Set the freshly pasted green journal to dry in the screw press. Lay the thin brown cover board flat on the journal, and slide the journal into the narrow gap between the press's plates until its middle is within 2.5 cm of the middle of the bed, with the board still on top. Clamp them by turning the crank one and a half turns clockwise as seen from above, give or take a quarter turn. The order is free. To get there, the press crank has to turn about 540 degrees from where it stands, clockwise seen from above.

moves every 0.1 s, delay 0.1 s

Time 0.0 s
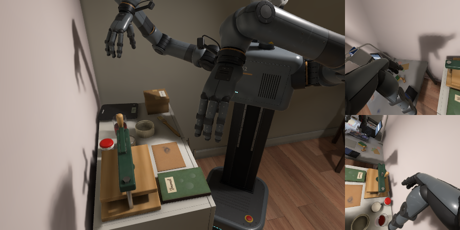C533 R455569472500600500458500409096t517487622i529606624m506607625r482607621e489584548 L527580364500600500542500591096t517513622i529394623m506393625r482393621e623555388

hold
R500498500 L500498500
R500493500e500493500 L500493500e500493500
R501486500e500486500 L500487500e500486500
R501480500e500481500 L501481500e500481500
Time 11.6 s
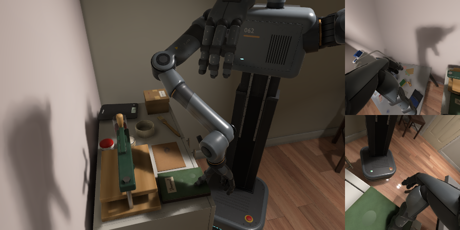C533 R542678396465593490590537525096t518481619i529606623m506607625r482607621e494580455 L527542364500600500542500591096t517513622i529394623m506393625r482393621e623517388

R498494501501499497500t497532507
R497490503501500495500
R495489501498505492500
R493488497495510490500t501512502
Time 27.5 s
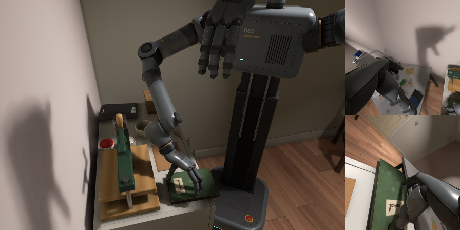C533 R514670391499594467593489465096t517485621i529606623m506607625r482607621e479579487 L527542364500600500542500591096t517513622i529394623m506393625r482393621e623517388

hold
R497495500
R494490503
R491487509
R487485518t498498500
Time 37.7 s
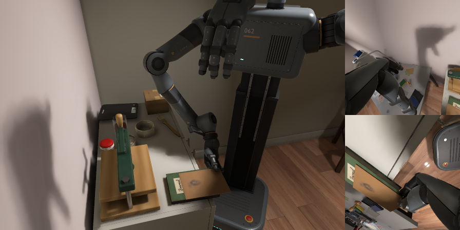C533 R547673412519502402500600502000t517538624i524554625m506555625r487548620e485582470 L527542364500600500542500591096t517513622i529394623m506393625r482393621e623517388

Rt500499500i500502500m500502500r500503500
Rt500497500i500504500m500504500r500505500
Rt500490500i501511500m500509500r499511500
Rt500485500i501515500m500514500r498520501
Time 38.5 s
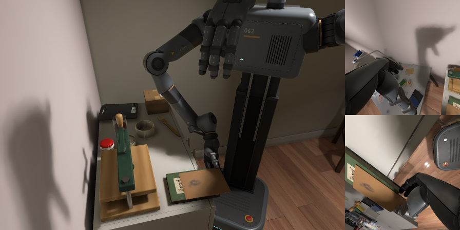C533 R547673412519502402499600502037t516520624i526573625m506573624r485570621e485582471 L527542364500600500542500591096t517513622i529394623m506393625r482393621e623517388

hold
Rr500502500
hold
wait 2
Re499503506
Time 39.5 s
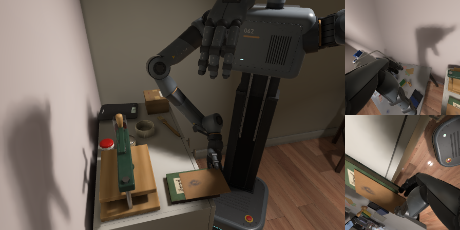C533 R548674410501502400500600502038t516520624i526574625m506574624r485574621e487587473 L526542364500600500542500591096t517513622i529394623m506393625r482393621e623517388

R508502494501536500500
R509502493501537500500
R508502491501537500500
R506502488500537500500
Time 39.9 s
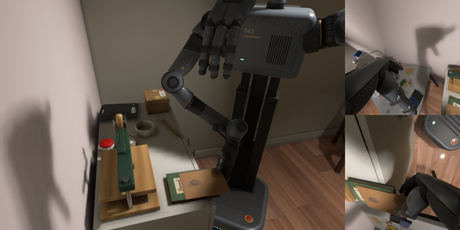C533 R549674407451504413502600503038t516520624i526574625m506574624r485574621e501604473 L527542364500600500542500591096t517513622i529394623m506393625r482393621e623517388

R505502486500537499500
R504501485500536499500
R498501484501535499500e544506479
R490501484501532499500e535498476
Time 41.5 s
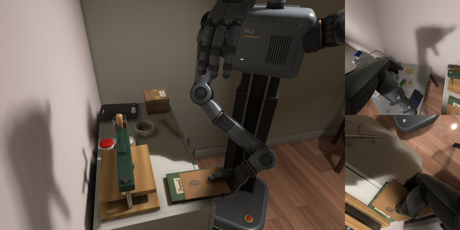C533 R542675397402505480505600501026t516526624i525567624m506569624r485569621e534613461 L527542364500600500542500591096t517513622i529394623m506393625r482393621e623517388

Rt500504500i500496500m500495500r500495500
Rt500499500i500496500m500495500r500495500
Ri500496500m500495500r500495500
Ri500501500m500495500r500495500
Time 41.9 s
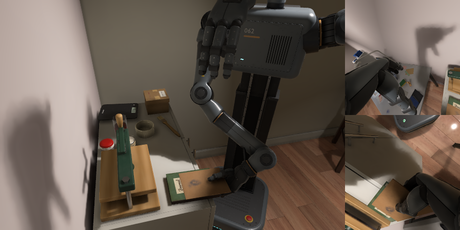C533 R542675397402505480505600501019t516527624i525563625m506563625r486563621e534613461 L527542364500600500542500591096t517513622i529394623m506393625r482393621e623517388

Rt501508498i500498499m500499499r500495500
R500492502t502522494i499491497m500496498r500497499
R500482506t504535487i499483494m500493496r500494498
R496475514t505539481i498479491m500488494r501492497
R490473522499499500500t505538482i498478491r501493497
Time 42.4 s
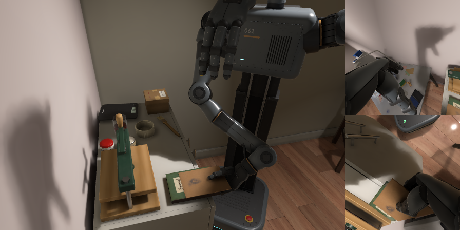C533 R542672398402505480505600502015t517530623i525562624m506562624r486561621e531613462 L527542364500600500542500591096t517513622i529394623m506393625r482393621e623517388

R482480529499498500500t505539481i498477490m500488495
R477490532500497500500
R479497529500498501500r500495498
R484499522500498501500
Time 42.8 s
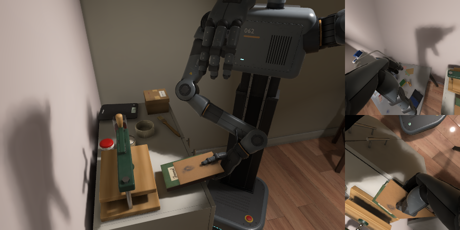C533 R535664409403507477507600501014t517530624i525562624m506561624r486559621e517613472 L527542364500600500542500591096t517513622i529394623m506393625r482393621e623517388

R491499512
R497499504
hold
hold
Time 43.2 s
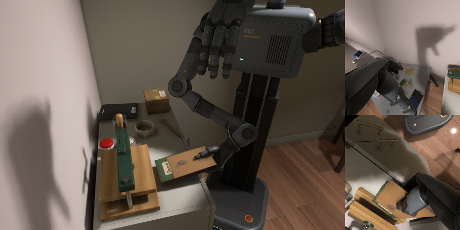C533 R530664415403507475507600502014t517530624i525562624m506561624r486559620e511612478 L526542364500600500542500591096t517513622i529394623m506393625r482393621e623517388

R498499500501502506500
R494499499502504510500
R490499498
R486500497
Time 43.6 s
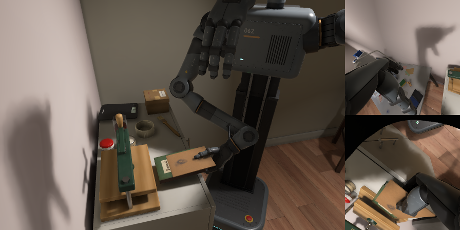C533 R529664415402501478500600503014t517530624i525562624m506561624r486559620e513613476 L527542364500600500542500591096t517513622i529394623m506393625r482393621e623517388

R481500496500500500500
R477500495500500498500
R475501495500500495500
R473501494500500493500
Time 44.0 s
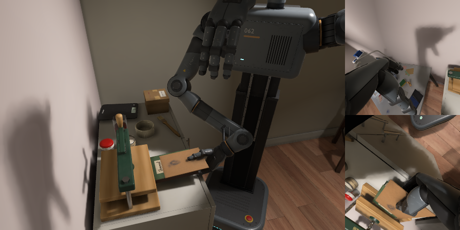C533 R521664413402501479500600504014t517530624i525562624m506561624r486559620e509611476 L527542364500600500542500591096t517513622i529394623m506393625r482393621e623517388

R472501494500500491500
R472501494500500490500
R473501495500500490500
R474501495500500491500
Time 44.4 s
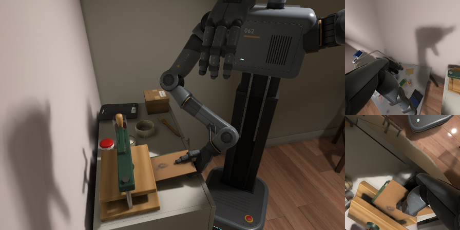C533 R509665410403514479513599504014t516531623i525562624m506562624r486562621e501607480 L527542364500600500542500591096t517513622i529394623m506393625r482393621e623517388

R478501495500500492500
R483500496501500493500t506537482r501491497
R491500498
R497500499
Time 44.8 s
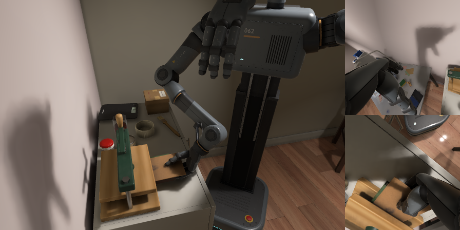C533 R500666408405524480524597505014t516532623i525563625m506563625r486563622e495603483 L527542364500600500542500591096t517513622i529394623m506393625r482393621e623517388

hold
hold
R497501500501498489500t503519494i499487496m500492497r500495498
R494500499502497481500t500499500i500499500m500499500r500499500
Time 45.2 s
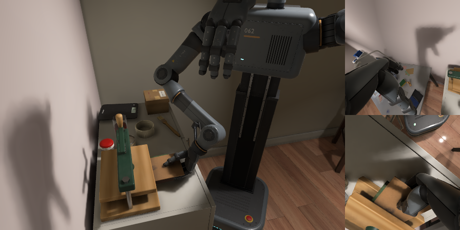C533 R499666408406526479526596506014t516532623i525563625m506563625r486564622e495602483 L527542364500600500542500591096t517513622i529394623m506393625r482393621e623517388

R492500499503498480500i500501500m500501500r500501500
R493501499503499482500t500499500m500501499
R495501498503499485500t500500499i500501499m500502499r500501499
R497500498503500487500t500499500i500501499m500502499r500501499
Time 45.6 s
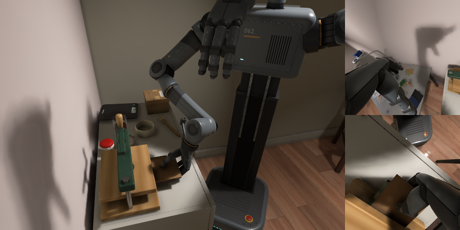C533 R497667408417551479550586512021t515529623i525566625m506566626r486567623e490598488 L526542364500600500542500591096t517513622i529394623m506393625r482393621e623517388

R498500499502500490500t501493500i501507499m500507499r499506499
R499500500501500492500t502486500i501513499m500513498r499513498
R500500500501500495500t502480500i502518499m500517498r499513498
Rt501488500m500510499r499512498
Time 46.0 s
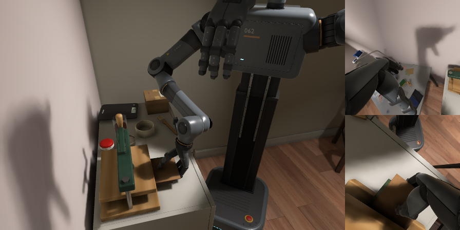C533 R496668407424562481561578514040t516519623i526576624m506575624r485576621e488596489 L527542364500600500542500591096t517513622i529394623m506393625r482393621e623517388

Rt500496500i500503500m500504500r500504500
R501501501i500497500m500502501r500500501
R502501501i500495501r500498501
R508502503m500503502r500498500
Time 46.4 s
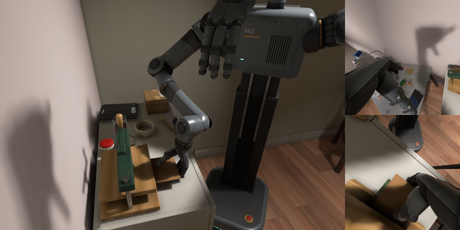C533 R497668407425563481561578514053t517512623i527583624m506580624r484583621e488596489 L527542364500600500542500591096t517513622i529394623m506393625r482393621e623517388

R515502504
R519501505m500505501
R520501505500500501500
R520501504500500505500m500506500
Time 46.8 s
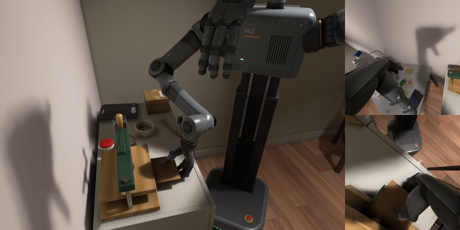C533 R503668409425563481561578514051t517512623i527581625m506579625r484581621e489598489 L527542364500600500542500591096t517513622i529394623m506393625r482393621e623517388

R520499504499500510500
R519493504498500515500m500507501
R516488503497500518500m500507501
R510486501496500520500m500504500
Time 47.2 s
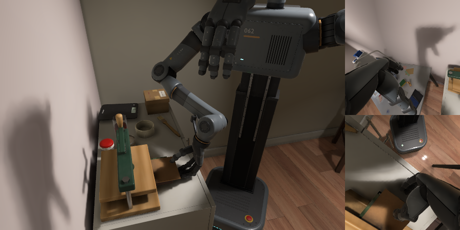C533 R510665411416550480548587512053t517512623i527580625m506583625r484581621e493601487 L527542364500600500542500591096t517513622i529394623m506393625r482393621e623517388

R503488500496500519500m500498499
R492493499497500512500m500496499
R483497497499500505500
R475499495
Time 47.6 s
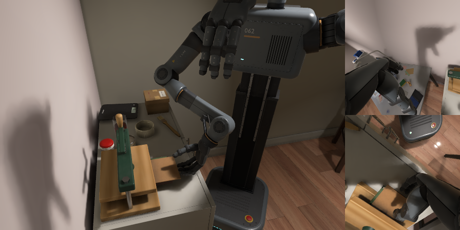C533 R509660410407529477528596507053t517512623i527580625m506582625r484581621e495602483 L527542364500600500542500591096t517513622i529394623m506393625r482393621e623517388

R472500494500499501500
R472500494
R472500494499500501500
R471500495e491489501
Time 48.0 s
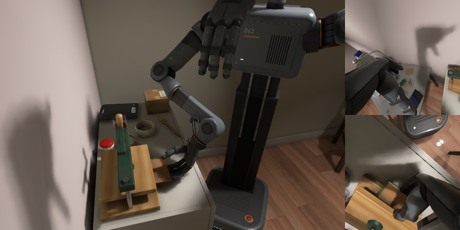C533 R498660408407528477527596507052t517512623i527581625m506581624r484581621e492599484 L527542364500600500542500591096t517513622i529394623m506393625r482393621e623517388

R472500495500500501500
R475500496500500502500
R482500496
R490499498
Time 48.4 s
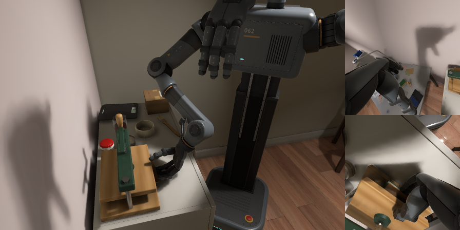C533 R487661405406526477525597507052t517512623i527581625m506581624r484581621e488595485 L527542364500600500542500591096t517513622i529394623m506393625r482393621e623517388

hold
R500500500
hold
R502500501
R511499502
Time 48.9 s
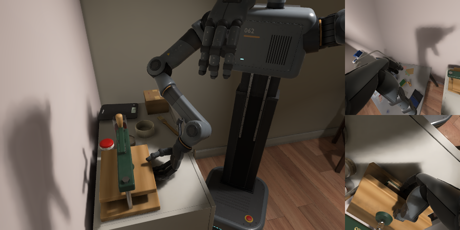C533 R485660405406526477525597506052t517512623i527581625m506581624r484581621e488595485 L527542364500600500542500591096t517513622i529394623m506393625r482393621e623517388

R519495504
R518485503
R512473500
R507462496
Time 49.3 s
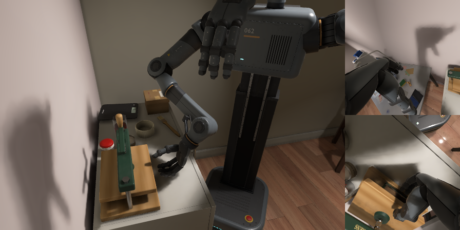C533 R491656406406526477525597507052t517512623i527581625m506581624r484581621e488595485 L527542364500600500542500591096t517513622i529394623m506393625r482393621e623517388

R503455492
R496452486
R489451481
R484452478
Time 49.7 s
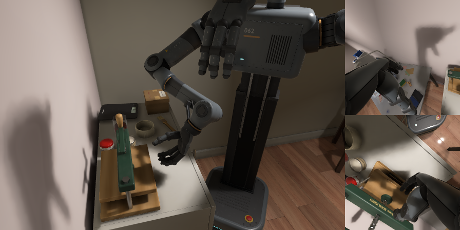C533 R491637402406526477525597507052t517512623i527581625m506581624r484581621e486591483 L527542364500600500542500591096t517513622i529394623m506393625r482393621e623517388

R482453476500500500500
R481454476
R482455477
R484459480
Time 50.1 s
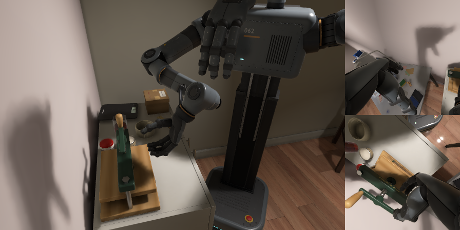C533 R484616392406526477525597507052t517512623i527581625m506581624r484581621e483583476 L527542364500600500542500591096t517513622i529394623m506393625r482393621e623517388

R486464483
R489472487
R492480490
R496489494
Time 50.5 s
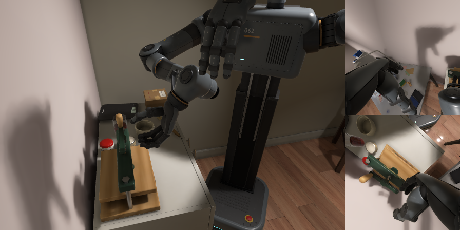C533 R478602385406526477525597507052t517512623i527581625m506581624r484581621e483576471 L527542364500600500542500591096t517513622i529394623m506393625r482393621e623517388

hold
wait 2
Ri501513500
R500500500500500499500i501515499
Ri502518498
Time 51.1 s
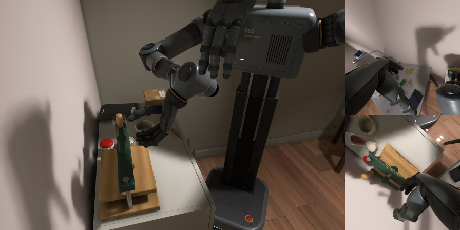C533 R478601384406526477525597507053t517512623i527583625m506581624r484581621e483575469 L527542364500600500542500591096t517513622i529394623m506393625r482393621e623517388

Ri502517496
Ri502517495
Ri502517494
Ri502516493
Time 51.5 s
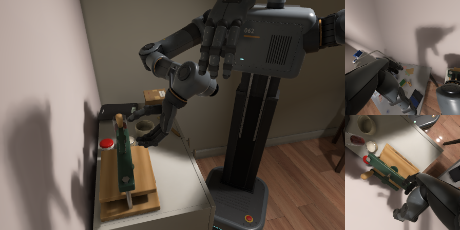C533 R478601384406527477526596507065t517512623i529606622m506581624r484581621e483575469 L527542364500600500542500591096t517513622i529394623m506393625r482393621e623517388

Ri502516491
Ri502515490
Ri502514489
Ri502514488
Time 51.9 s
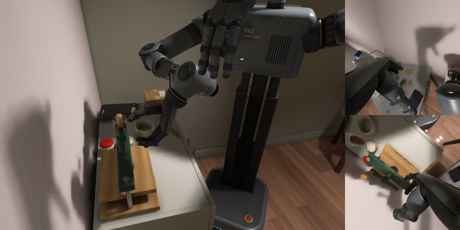C533 R478601384406527477526596507075t517512623i531626612m506581624r484581621e483575469 L527542364500600500542500591096t517513622i529394623m506393625r482393621e623517388

Ri502513488
R498500500
R486501499
R473502497499500501500
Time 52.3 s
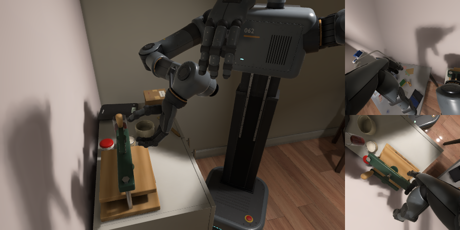C533 R477601383406526477526596507083t517512623i533642598m506581624r484581621e483575469 L527542364500600500542500591096t517513622i529394623m506393625r482393621e623517388

R463503496
R459503494
R460501489
R464500486
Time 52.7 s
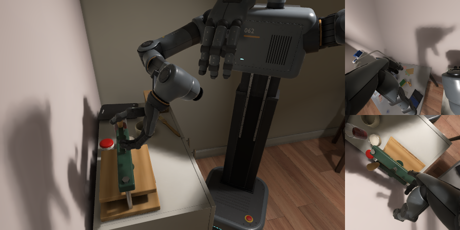C533 R463602381406525477525597506083t517512623i533643597m506581624r484581621e481573472 L527542364500600500542500591096t517513622i529394623m506393625r482393621e623517388

R464499491
R461499501i499496505
R461500513i499493508
R464501524i499491511
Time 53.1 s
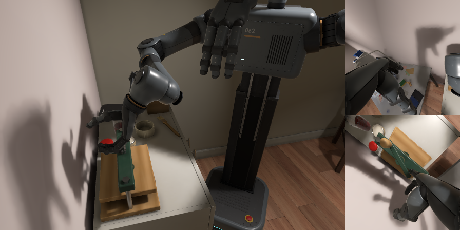C533 R448602377406527477526596506086t517512623i534648590m506581624r484581621e480571471 L527542364500600500542500591096t517513622i529394623m506393625r482393621e623517388

R472501535i498488513
R483499541i498487513
R497499543i499488511
R509500541i500496503
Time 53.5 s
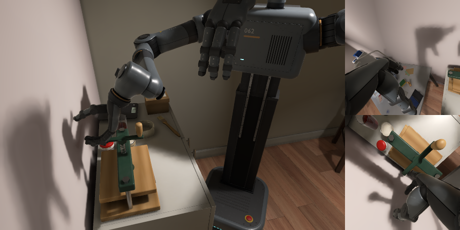C533 R437603389406526477526596504080t517512623i533637602m506581624r484581621e476569483 L526543364500600500542499591096t517513622i529394623m506393625r482393621e623517388

R521502535i501507494
R530502528i502513487
R538502517i502513488
R543504506i502513487
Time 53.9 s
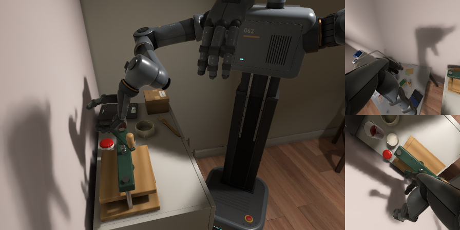C533 R442602404406525476524597504077t517512623i532630608m506581624r484581621e474565498 L526542364500600500542499591096t517513622i529394623m506393625r482393621e623517388

R545505492i502513487
R542505480
R534505469i502513487
R525506462i502512486
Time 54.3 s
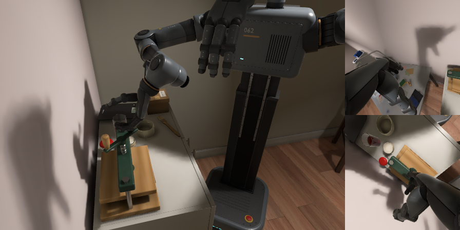C533 R458602403406524476524597507080t517512623i532635603m506581624r484581621e475569493 L527542365500600500542500591096t517513622i529394623m506393625r482393621e623517388

R513503458i501511486
R501501459
R488499463i500500501
R477499469i499494510
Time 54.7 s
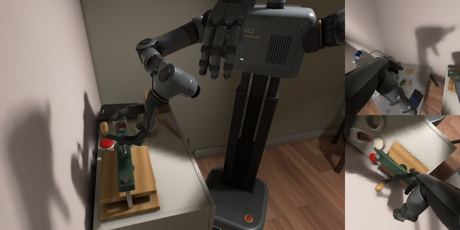C533 R464604387406526476524597508087t517512623i534651585m506581624r484581621e479573477 L527542364500600500541500591096t517513622i529394623m506393625r482393621e624517388

R468500478i499491514
R462500488i499489515
R458500501i499489514
R459499514i498489514
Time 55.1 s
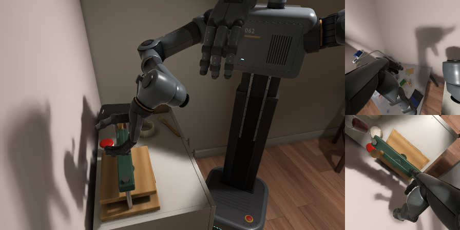C533 R453604376406526477526596507086t517512623i534649589m506581624r484581621e481572470 L527542363500600500542500591096t517513622i529394623m506393625r482393621e623517388

R464498526i498488513
R472498535i498487513
R483498541i499489511
R495500542i499494505e490490540
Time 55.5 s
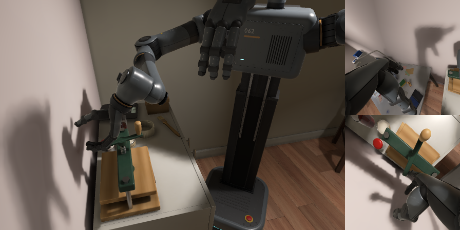C533 R438604384406526477526596505081t517512623i533639600m506581624r484581621e477570479 L526542364500600500542499591096t517513622i529394623m506393625r482393621e623517388

R508501540i500503497e492488538
R519502537i502513487
R530502529i502513487
R536502521i502513487
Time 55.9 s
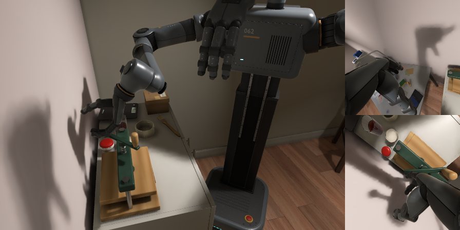C533 R439604400406525476525597504078t517512623i532632607m506581624r484581621e474565495 L526543364500600500542499591096t517513622i529394623m506393625r482393621e623517388

R526496512i502512486
R512488505i502512486
R508479503i501510486
R514474506i501509487
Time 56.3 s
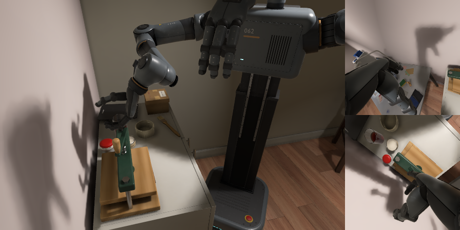C533 R447601406406524476524597505083t517512623i533642597m506581624r484581621e473563500 L527542364500600500542500591096t517513622i529394623m506393625r482393621e623517388

R525477512i500501498
R535485516i499495506
R538491517i499493510
R536494515
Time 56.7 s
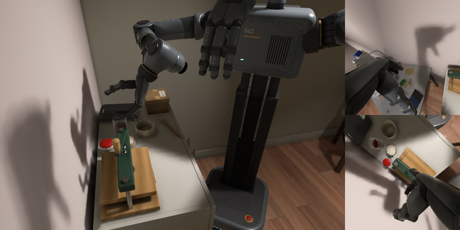C533 R457593411406526476525597506086t517512623i534648589m506581624r484581621e473559502 L527542364500600500542500591096t517513622i529394623m506393625r482393621e623517388

R531496512
R525497509i500499502
R514498505i500499501
hold
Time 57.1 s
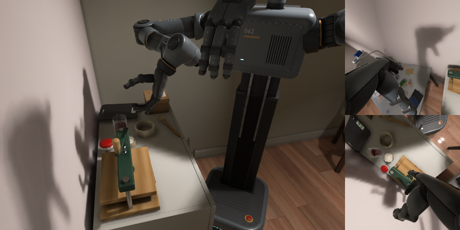C533 R471590416406526476525597506084t517512623i533644596m506581624r484581621e473559502 L527542364500600500542500591096t517513622i529394623m506393625r482393621e623517388

hold
R500500500
hold
hold
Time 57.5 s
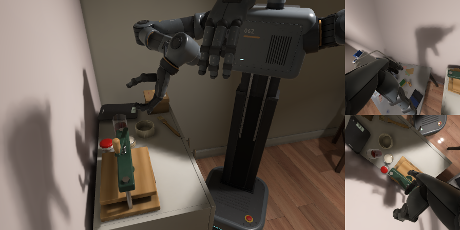C533 R472590417406526477525597506083t517512623i533642597m506581624r484581621e473559502 L526542364500600500542500591096t517513622i529394623m506393625r482393621e623517388

hold
hold
hold
hold
